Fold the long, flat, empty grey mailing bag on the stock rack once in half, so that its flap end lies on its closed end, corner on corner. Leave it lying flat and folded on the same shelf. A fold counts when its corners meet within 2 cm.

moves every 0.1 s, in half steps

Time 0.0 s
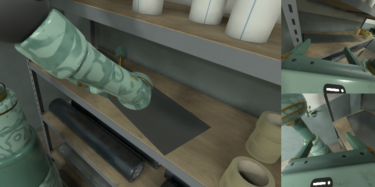C533 R466571387429519567570514570110e462513317 L344571472596511526526503403110e271495464

hold
E500490
E499469
E499446
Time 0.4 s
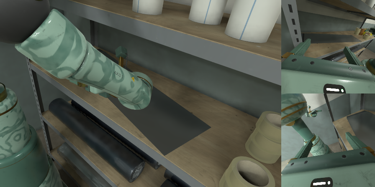C533 R466571387429519567570514570110e462513317 L344571472596511526526503403110e271495464

E498437
E499449
hold
hold
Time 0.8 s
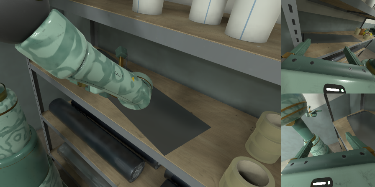C533 R466571387429519567570514570110e462513317 L344571472596511526526503403110e271495464

hold
hold
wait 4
R500498500 L500502500
Re499504494 L500506500e500508503
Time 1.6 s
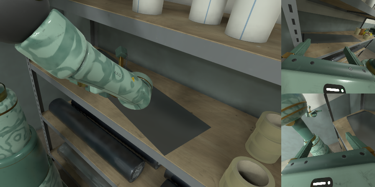C533 R466571387429519567570514570110e462513317 L344571472596511526526503403110e271495464

L500510500e500512503
Re500508490 L500512500e500514503
Re500508490 L498516499e500514503
Re499510487 L500520500e500518503
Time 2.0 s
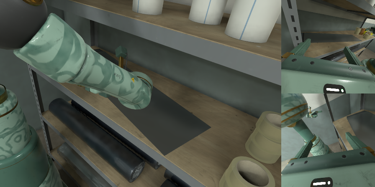C533 R466571387429519567570514570110e461514315 L344574472596511526526503403110e271498464

Re501512486 L500520500e500522503
Re499512484 L500522500e500524503
Re499514484 L500526500e500526503
Re500516483 L500530500e500530503
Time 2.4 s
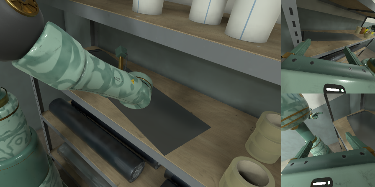C533 R466571387429519567570514570110e461517312 L344579472596511526526503403110e272503465

Re500516483 L500532500e500532503
Re498518482 L500534500e500534503
Re498520482 L500536500e500536503
R500498500e500520483 L500538500e500538503
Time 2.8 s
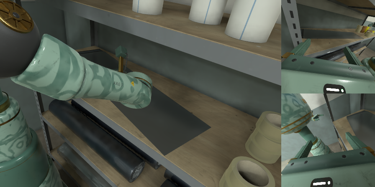C533 R466571387429519567570514570110e461521308 L344587472596511526526503403110e272511465

Re500520483 L500538500e500538503
Re500520483 L500540500e502540501
Re500520483 L500542500e502542501
Re500522483 L500544500e502544501
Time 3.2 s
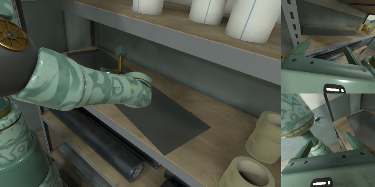C533 R466570388429519567570514570110e461525304 L344595472596511526526503403110e272520466

Re499522484 L500544500e502544501
Re501522486 L500544500e503544502
Re499522487 L500544500e503544502
Re498524489 L500546500e503544500
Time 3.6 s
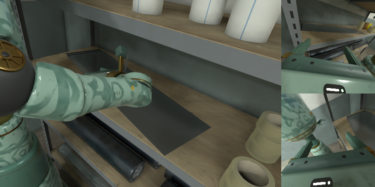C533 R466570388429520567570514570110e461530301 L344606472596511526526503403110e273530466

Re498524489 L500544500e503544500
Re498524489 L500542500e503542502
Re497524490 L498542499e502540504
Re497526490 L500538500e500538503
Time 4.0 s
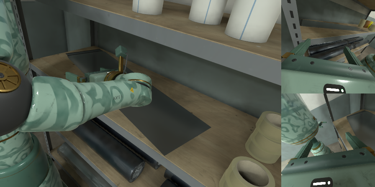C533 R466570388429519567570514570110e461535298 L344615472596511526526503403110e274539466

Re497528490 L500540500e500540503
R501500498e496530492 L500542500e502542504
Re495530494 L500542500e502540504
Re496530495 L500540500e502538504
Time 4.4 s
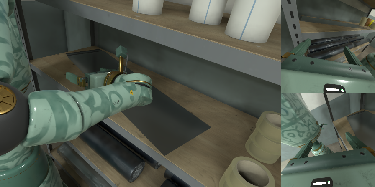C533 R466570387429519567570514570110e460542297 L344624472596511526526503403110e274548467

Re496532495 L500538500e502538504
Re495532496 L500536500e501536506
Re495532496 L500534500e501534506
Re495534496 L500532500e501534508
